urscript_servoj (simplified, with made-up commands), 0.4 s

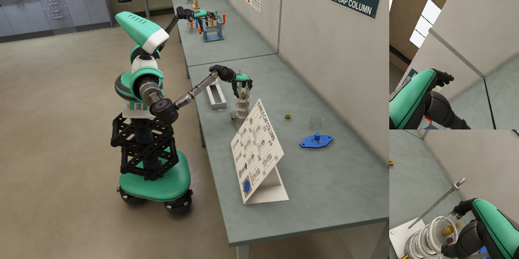R joints 97 83 -66 111 87 -57 3, 563 -320 984, 22 0 -97, 88 43 20, 64, tips 15 7 125, 24 86 126, 6 86 125, -10 43 56, -22 42 51. L joints 66 73 -9 117 51 -83 26, 550 410 1146, 48 24 -84, -85 -7 -51, 96, tips 15 12 123, 21 -106 124, 4 -106 125, -13 -107 122, -28 -104 102. Torso joints 152. Base. Camera 150 -1623 1740, 8 81 -58, 98 -18 -11
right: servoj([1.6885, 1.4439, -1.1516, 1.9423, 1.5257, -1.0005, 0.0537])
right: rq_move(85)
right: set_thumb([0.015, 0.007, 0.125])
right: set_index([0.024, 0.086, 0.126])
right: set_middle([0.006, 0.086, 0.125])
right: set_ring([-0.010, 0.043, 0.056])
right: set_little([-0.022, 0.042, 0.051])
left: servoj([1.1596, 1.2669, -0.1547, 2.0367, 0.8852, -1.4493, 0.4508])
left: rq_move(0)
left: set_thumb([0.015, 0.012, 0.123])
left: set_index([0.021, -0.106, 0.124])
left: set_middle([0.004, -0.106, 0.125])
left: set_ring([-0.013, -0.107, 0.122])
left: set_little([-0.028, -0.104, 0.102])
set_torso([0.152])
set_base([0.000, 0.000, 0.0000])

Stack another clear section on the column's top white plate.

right: servoj([1.6879, 1.4427, -1.1524, 1.9421, 1.5249, -1.0015, 0.0541])
right: rq_move(70)
right: set_thumb([0.015, 0.004, 0.124])
right: set_index([0.024, 0.090, 0.126])
right: set_middle([0.006, 0.089, 0.125])
right: set_ring([-0.010, 0.044, 0.055])
right: set_little([-0.021, 0.041, 0.052])
left: servoj([1.1610, 1.2668, -0.1549, 2.0365, 0.8854, -1.4500, 0.4503])
set_base([0.000, 0.000, -0.0002])
